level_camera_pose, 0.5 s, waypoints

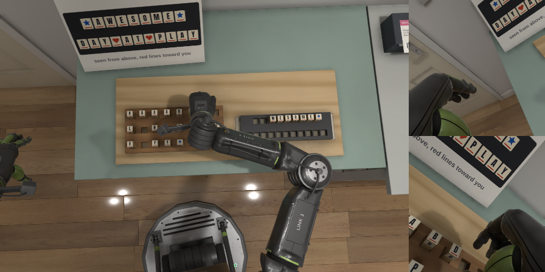R -27 969 228, 0 100 0, -4 0 100, 19, tips 15 23 124, 15 71 126, 7 43 74, -10 40 66, -21 39 59. L -460 817 59, 0 100 0, 20 0 -98, 96, tips 15 12 123, 21 -106 124, 4 -106 125, -13 -107 122, -28 -104 102. Base. Camera 1060, -1 99 15, 100 1 0
R493742307500600500496500600019t500500500i500500500m500500500r500500500l500500500 L385704265500600500520500402096t500500500i500500500m500500500r500500500l500500500 B500500500

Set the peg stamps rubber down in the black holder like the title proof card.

R469744308501600499496501600020
